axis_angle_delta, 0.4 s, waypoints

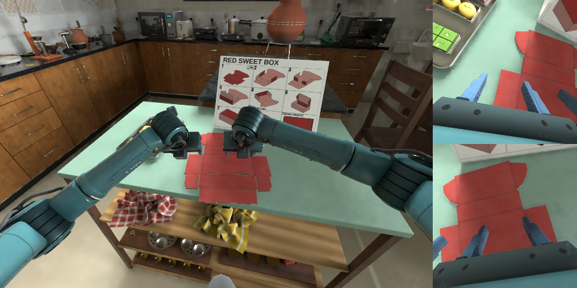R 594 -64 47, 53 -1 -85, -2 -100 0, 70. L 594 106 48, 58 -6 -81, 0 -100 7, 70. Base. Camera 116 2 445, 80 2 -60, 2 -100 0

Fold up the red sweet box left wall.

right position: 0.5 -0.2 -2.1; rotation: 0.04 1.00 -0.01 4.2; gripper: 3.6
left position: 0.0 0.0 0.0; rotation: -0.67 0.06 -0.74 0.1
